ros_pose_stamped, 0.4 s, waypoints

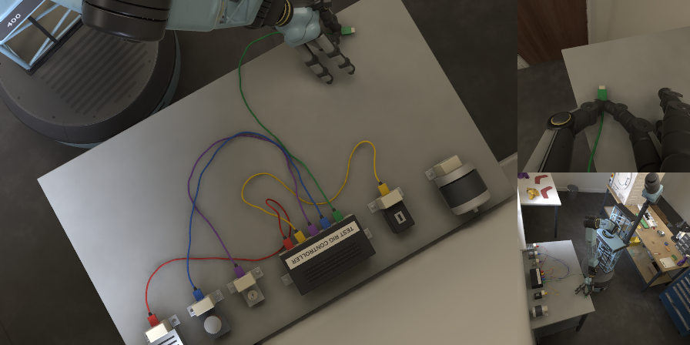R 632 440 24, 50 49 -72, 75 -66 7, 0, tips 0 -10 177, 30 100 175, 0 7 180, -30 108 170. Base. Camera 820 -11 1486, -6 6 -100, 72 70 0
pose: {position: {x: 0.6320, y: 0.4399, z: 0.0244}, orientation: {x: -0.839, y: -0.394, z: -0.356, w: 0.123}}
gripper: {position: 0.0000}
thumb: {thumb_x: 0.0000, thumb_y: -0.0103, thumb_z: 0.1767}
index: {index_x: 0.0303, index_y: 0.1001, index_z: 0.1746}
middle: {middle_x: 0.0000, middle_y: 0.0073, middle_z: 0.1797}
ring: {ring_x: -0.0303, ring_y: 0.1076, ring_z: 0.1701}
base: {forward: 0.0000, left: 0.0000, turn_left: 0.000}

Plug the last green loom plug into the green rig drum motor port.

pose: {position: {x: 0.6324, y: 0.4411, z: 0.0483}, orientation: {x: -0.851, y: -0.366, z: -0.357, w: 0.118}}
thumb: {thumb_x: 0.0000, thumb_y: 0.0187, thumb_z: 0.1596}
index: {index_x: 0.0303, index_y: 0.0998, index_z: 0.1747}
middle: {middle_x: 0.0000, middle_y: -0.0377, middle_z: 0.1497}
ring: {ring_x: -0.0303, ring_y: 0.0984, ring_z: 0.1746}
